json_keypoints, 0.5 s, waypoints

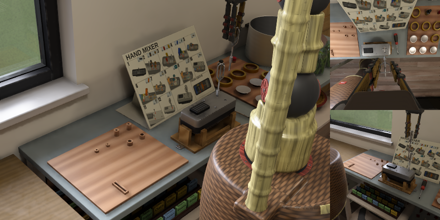R 446 -400 397, 0 0 -100, -5 -100 0, 35. Base. Camera -334 888 1038, 53 -64 -55, -75 -66 5
{"arm": {"points": [445.3, -399.9, 516.8, 447.2, -372.5, 396.8, 444.4, -427.0, 396.8]}, "base": [0.0, 0.0, 0.000]}

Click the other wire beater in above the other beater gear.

{"arm": {"points": [445.4, -400.0, 418.6, 447.2, -377.1, 298.6, 444.9, -423.0, 298.6]}, "base": [0.1, -0.1, 0.000]}
